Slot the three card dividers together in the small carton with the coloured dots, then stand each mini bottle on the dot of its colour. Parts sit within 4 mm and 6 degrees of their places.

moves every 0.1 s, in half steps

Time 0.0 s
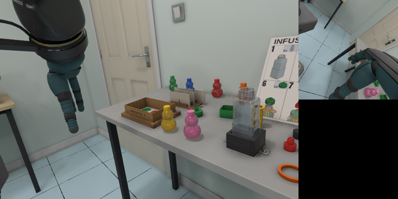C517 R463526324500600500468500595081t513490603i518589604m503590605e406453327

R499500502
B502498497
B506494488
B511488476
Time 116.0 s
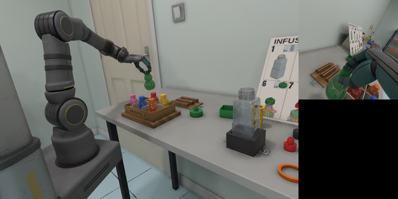C517 R491534471545587519575474440017t512525604i517554605m503554605e429481403

R458522427499528502500
R476522456497518501500
hold
R497506492
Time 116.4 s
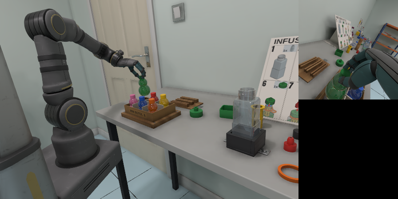C517 R486537462547587513568474431017t512525604i517554605m503554605e425481399

hold
hold
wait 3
R504502501
hold
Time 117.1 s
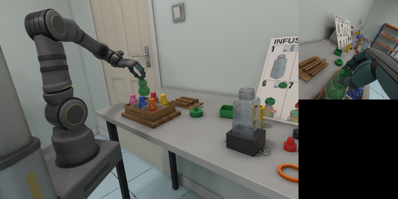C517 R485537461547588512567474431017t512525604i517554605m503554605e425481400

hold
hold
hold
R502526501504500506500
R501554503507500509500
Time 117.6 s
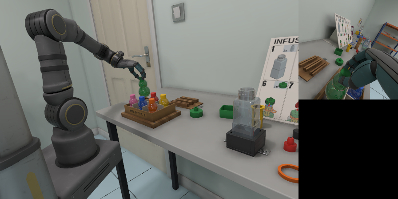C517 R486539462545588513568476430017t512525604i517554605m503554605e426481400

R502580501507500509500
R500590500
R500578500
R500560500
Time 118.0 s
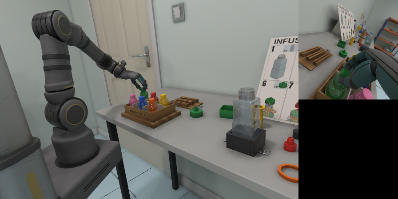C517 R485552462543589515568479430017t512525604i517554605m503554605e428481403

R500534500499500502500
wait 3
Rt502513496i500491497
R502500501t500504499i500497499m500499499
Rt500499500i500501500m500501500
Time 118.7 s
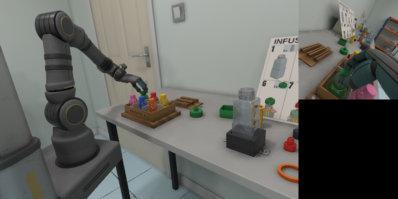C517 R485555462542589515568480430017t513525604i518555605m503554605e430482405

Rt500499500i500501500m500502500
Rt500499500i500502500m500502500
R502498501t500498500i500502500m500502500
Rt500494500i500505500m500505500
R502492501t500489500i500511500m500511501
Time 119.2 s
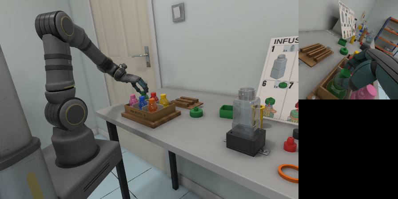C517 R485555462542589515568480430028t513519605i518560605m503559605e430482405

R501470498t500485500i500515500m500516501
R499442497t500484500i500514500m500515500
R493410491t500489500i500509500
R489390485
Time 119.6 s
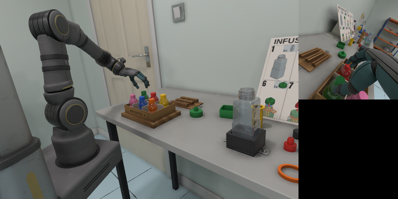C517 R485545461542589515568480430060t512503605i518576605m503575605e427481401

R484394481
R482412480m501501500
R486444486
hold
